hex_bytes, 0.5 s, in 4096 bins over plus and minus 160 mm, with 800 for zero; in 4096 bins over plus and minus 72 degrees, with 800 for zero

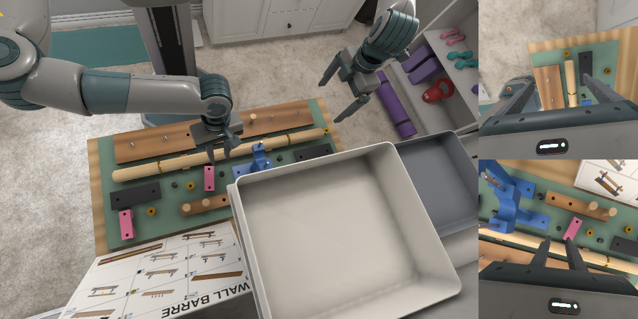R 11 651 214, 7 98 -19, -92 -1 -39, 38. L 364 580 396, 0 100 0, 26 0 -97, 128. Base. Camera 772, 11 95 30, 99 -11 0

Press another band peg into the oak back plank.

BD2B4396A8287AF773B3F800800800800800800000800800800
